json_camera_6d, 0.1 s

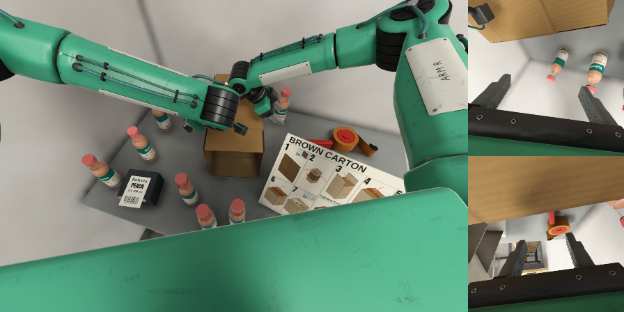R 163 -146 714, 67 41 62, 4 -86 52, 60. L -104 -132 579, -36 -19 92, -63 77 -9, 107. Base. Head -10 58. Camera 747, 0 -52 -85
{"right": {"position": [0.163, -0.146, 0.714], "rotation": [-0.738, 0.321, 0.594, 0.042, -0.856, 0.516], "gripper": 0.060}, "left": {"position": [-0.104, -0.132, 0.579], "rotation": [0.689, 0.609, 0.393, -0.630, 0.771, -0.090], "gripper": 0.107}, "base": [0.000, 0.000, 0.000], "head": [-0.173, 1.018]}

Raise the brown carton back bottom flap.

{"right": {"position": [0.163, -0.146, 0.714], "rotation": [-0.738, 0.321, 0.594, 0.042, -0.856, 0.515], "gripper": 0.060}, "left": {"position": [-0.088, -0.125, 0.575], "rotation": [0.394, 0.831, 0.393, -0.860, 0.484, -0.162], "gripper": 0.107}, "base": [0.000, 0.000, 0.000], "head": [-0.172, 1.017]}
